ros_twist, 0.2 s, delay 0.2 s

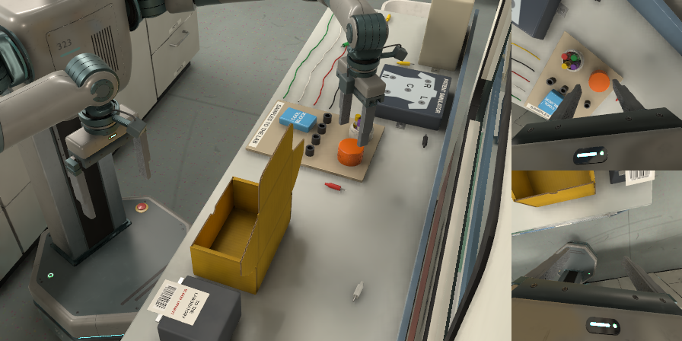R 476 -216 158, 0 0 -100, 0 -100 0, 128. L 686 305 95, 0 0 -100, 89 -45 0, 76. Base. Camera 1192 -646 956, -47 55 -69, 76 65 0

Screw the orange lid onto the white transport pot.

right_twist: {linear: {x: 0.000, y: 0.000, z: 0.000}, angular: {x: 0.00, y: 0.00, z: 0.00}}
right_gripper: {position: 0.128}
left_twist: {linear: {x: 0.000, y: 0.000, z: 0.000}, angular: {x: 0.00, y: 0.00, z: 0.00}}
left_gripper: {position: 0.076}
cmd_vel: {linear: {x: 0.000, y: 0.000}, angular: {z: 0.00}}
